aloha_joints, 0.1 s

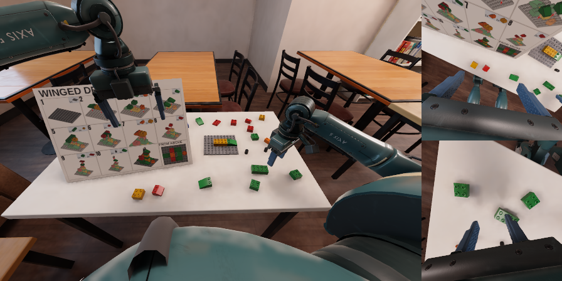R joints 22 64 -20 117 -110 104 14, 372 -356 80, 0 0 -100, -34 94 0, 54. L joints 109 22 -92 85 -73 97 -116, 476 69 277, 0 0 -100, 0 -100 0, 110. Torso joints 311. Base. Head -16 44. Camera 108 -23 504, 70 -21 -69, -28 -96 0
[1.905, 0.388, -1.598, 1.491, -1.269, 1.693, -2.024, 1.00, 0.380, 1.117, -0.347, 2.047, -1.918, 1.817, 0.247, 0.49, 0.311, 0.000, 0.000, 0.000, -0.287, 0.760]

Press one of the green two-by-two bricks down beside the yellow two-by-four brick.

[1.905, 0.388, -1.598, 1.491, -1.269, 1.693, -2.024, 1.00, 0.377, 1.120, -0.346, 2.051, -1.917, 1.816, 0.250, 0.49, 0.311, 0.000, 0.000, 0.000, -0.287, 0.760]
